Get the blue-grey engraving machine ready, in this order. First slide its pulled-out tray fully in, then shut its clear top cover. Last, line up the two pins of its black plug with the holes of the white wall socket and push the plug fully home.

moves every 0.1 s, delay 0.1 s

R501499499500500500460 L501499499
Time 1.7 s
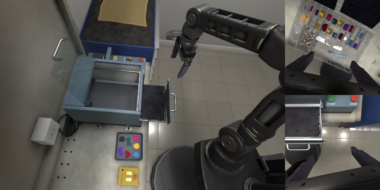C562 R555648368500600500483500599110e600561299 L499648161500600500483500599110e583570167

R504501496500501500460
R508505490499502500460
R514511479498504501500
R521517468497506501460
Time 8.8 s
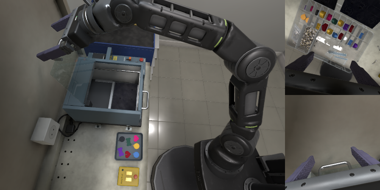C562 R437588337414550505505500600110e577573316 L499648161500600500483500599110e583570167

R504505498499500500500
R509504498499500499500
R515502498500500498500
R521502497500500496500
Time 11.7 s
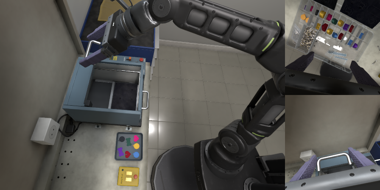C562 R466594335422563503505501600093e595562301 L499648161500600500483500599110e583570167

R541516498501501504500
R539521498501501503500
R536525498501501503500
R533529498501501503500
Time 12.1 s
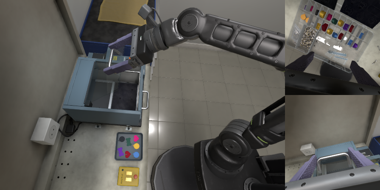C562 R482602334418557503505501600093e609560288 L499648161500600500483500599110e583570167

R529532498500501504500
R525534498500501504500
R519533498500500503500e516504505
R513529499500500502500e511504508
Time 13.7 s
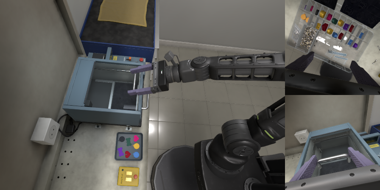C562 R499633333411546505506500600093e629566299 L499648161500600500483500599110e583570167

R500500499
R502499499500500500517
R502498499
hold
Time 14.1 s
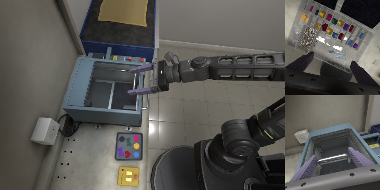C562 R499633333411546505506500600093e630566299 L499648161500600500483500599110e583570167

hold
R501498500
hold
R500498500
R496493500500500498500
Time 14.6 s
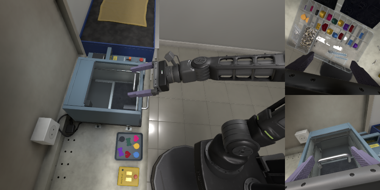C562 R499633333412546505506500600110e630566299 L499648161500600500483500599110e583570167

R490488499500500495500
R482481496498501491500
R476476494497503489500
R483485495498503492500e478493490
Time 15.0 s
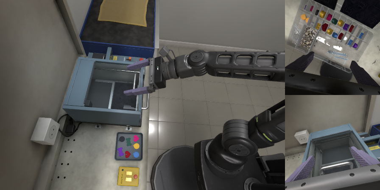C562 R494627333415553505506501600110e622562291 L499648161500600500483500599110e583570167

R494495497e499500509
Re509504517
Re510505517
R501499500e509506517
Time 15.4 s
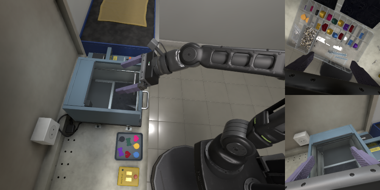C562 R489624331420559506509502600110e618561292 L499648161500600500483500599110e583570167

Re508506516
Re507505515
Re507505515
Re507506515
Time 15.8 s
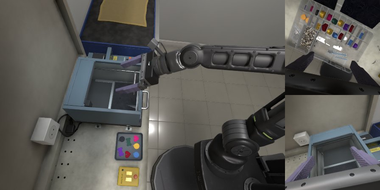C562 R489624331419559506509502600110e621564299 L499648161500600500483500599110e583570167

Re506507515
Re506507515
Re506508515
Re505508516
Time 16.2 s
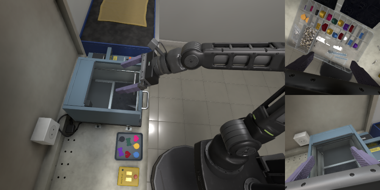C562 R489624331419559506509502600110e624567306 L499648161500600500483500599110e583570167

Re505509516
Re505510516
Re504511517
Re504511519
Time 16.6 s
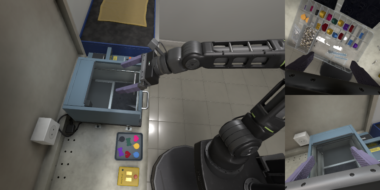C562 R489624331419559506509502600110e627571313 L499648161500600500483500599110e583570167

Re504513520
R499499497499502499460e500510516
R488495488495511498460e482490493
R475492478491520497460e464472472
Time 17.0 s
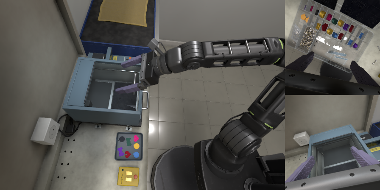C562 R489624331420559506510503599110e628576321 L499648161500600500483500599110e583570167

R471496471488525498460
R473500469487527500460
R475502470487527500460
R476504469487526500467
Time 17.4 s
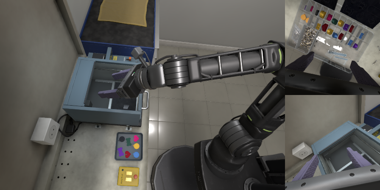C562 R477622320427564523544518588081e610565309 L499648161500600500483500599110e583570167

R476508467487527501500
R477512466488527501500
R478517465489525501500
R478522464489524501500
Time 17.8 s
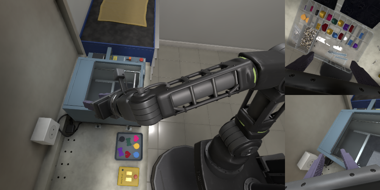C562 R466626306440570538574532559048e587564303 L499648161500600500483500599110e583570167

R479526466489522501500e449514472
R479530469490520501500e453517471
R480532476492517501500
R481534485494513501500
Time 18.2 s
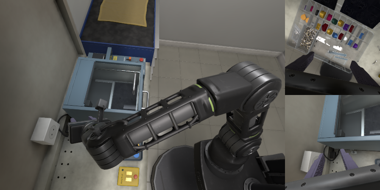C562 R455638291454577544589539524048e564570292 L499648161500600500483500599110e583570167

R481535493495509501500
R481535498496507500500
R482535501497506500500
R483534502498505501500
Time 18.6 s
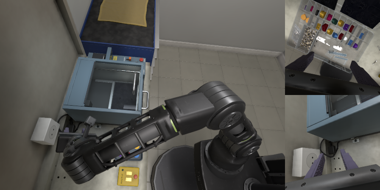C562 R446654286462580546591540505048e550580285 L499648161500600500483500599110e583569167

R487526502498504501500
R492516501
R496507501
R500501501500500500500
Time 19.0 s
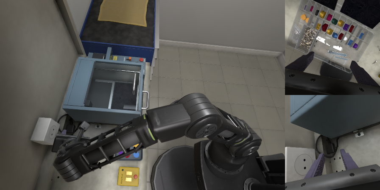C562 R440666287465582546591541498048e542588282 L499648161500600500483500599110e583569167

R501499500
hold
R501499500500499500500
R502500501503492499500
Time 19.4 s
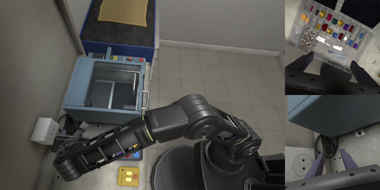C562 R440667287465582546591540498048e542589282 L499648161500600500483500599110e583570167

R503501501506484497500
R503502502509475494500
R504503502512468492500
R504504503513466492500
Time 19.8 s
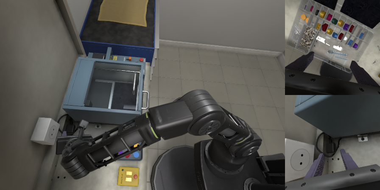C562 R440668288458580544591535523048e544585284 L499648161500600500483500599110e583570167

R504504502514466492500
R502504504515466492500e509494516
R500505506516466493500e508496516
R499505508517467495500e507496513
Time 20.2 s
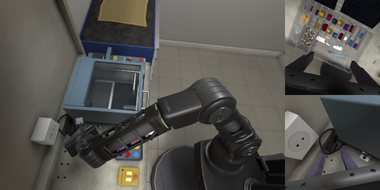C562 R441670289447577536568513572048e550581291 L499648161500600500483500599110e583570167

R499505507517468496500
R499503506514474496500
R500502505511481497500
R500500503506490499500
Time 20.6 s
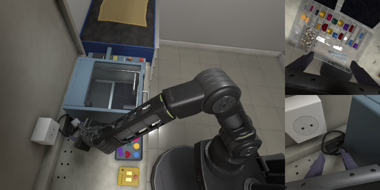C562 R441672292438574527528488595048e553579296 L499648161500600500483500599110e583569167

R501500501
hold
hold
R498503501
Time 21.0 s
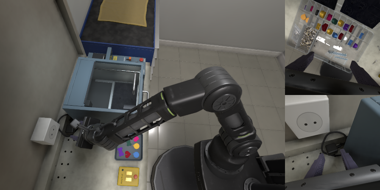C562 R440673293436573525519483597048e553579297 L499648161500600500483500599110e583569167

R495507503
R493509504
R492509504500500500500
R493509503
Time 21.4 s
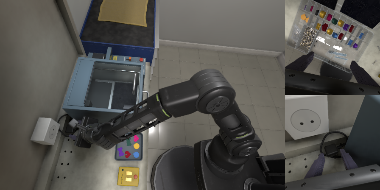C562 R437676294437573525519483597048e551581296 L499648161500600500483500599110e583569167

R495507502
R498504501
R500500500
hold
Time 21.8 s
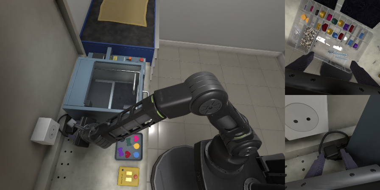C562 R435679295437573525519483597048e548584296 L499648161500600500483500599110e583569167

R501499500500500500460
R501499500500500500460
R501499500500500500460
hold
R501499500500500500460
R501499500500500500490
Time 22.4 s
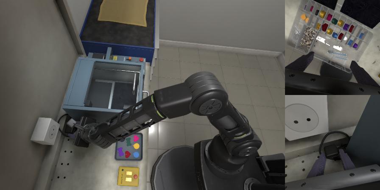C562 R435678295437573525519483597039e548584296 L499648161500600500483500599110e583569167

R501501500500500500490
R501501500500500500490
R501501500500500500490
hold
hold
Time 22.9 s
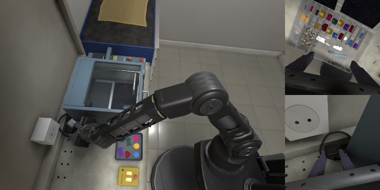C562 R435679295436573525519483597039e548584296 L499648161500600500483500599110e583570167

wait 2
R503494499
R506488496500499500500
R510482491499496500500
R515481486498494499500
R520487482498490499500
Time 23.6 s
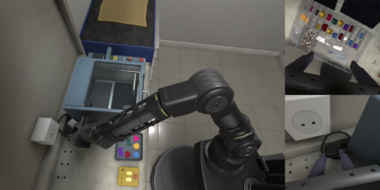C562 R437674293436573523516484597039e551581297 L499648161500600500483500599110e583570167

R523495479498486498500
R519500481497484498500
R514502483496484499500
R510504484497483500500
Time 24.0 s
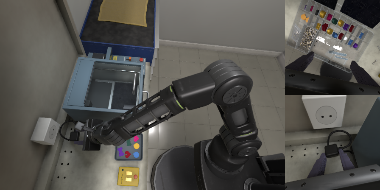C562 R446672284435575507496487599039e559576301 L499648161500600500483500599110e583569167

R508505485497483500500
R507508488497485500500
R506509490497487500500
R504510493498490500500
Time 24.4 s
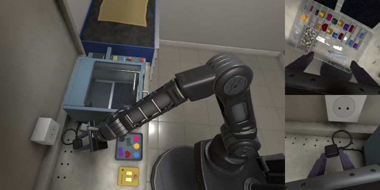C562 R449674278435575488472491596039e561577307 L499648161500600500483500599110e583570167

R502509497499494501500
R502505498
R502501499500499500500
hold
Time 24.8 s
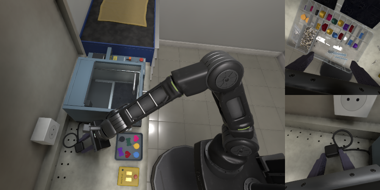C562 R450678277437575480463493593039e560580311 L499648161500600500483500599110e583570167

hold
R501500500
R501501500500500500515
hold
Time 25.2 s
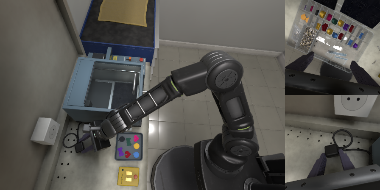C562 R450678277437575480463493593039e560580312 L499648161500600500483500599110e583569167

R502501499
hold
hold
hold
R501499500
